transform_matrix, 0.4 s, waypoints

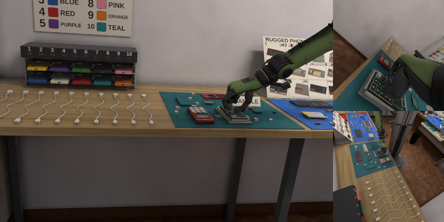R 275 -353 32, 25 -12 -96, 95 21 22, 4, tips 18 33 106, 18 59 108, 6 44 64, -10 42 57. Base. Camera 480 693 355, 2 -95 -31, -100 -4 7
matrix: -0.173 0.953 0.251 0.275 0.970 0.208 -0.124 -0.353 -0.170 0.222 -0.960 0.032; gripper: 0.004; thumb: 0.018 0.033 0.106; index: 0.018 0.059 0.108; middle: 0.006 0.044 0.064; ring: -0.010 0.042 0.057
base: 0.000 0.000 0.000

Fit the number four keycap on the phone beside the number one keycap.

matrix: -0.173 0.951 0.255 0.276 0.969 0.212 -0.131 -0.354 -0.178 0.225 -0.958 0.024; gripper: 0.000; thumb: 0.018 0.036 0.105; index: 0.019 0.054 0.106; middle: 0.007 0.044 0.064
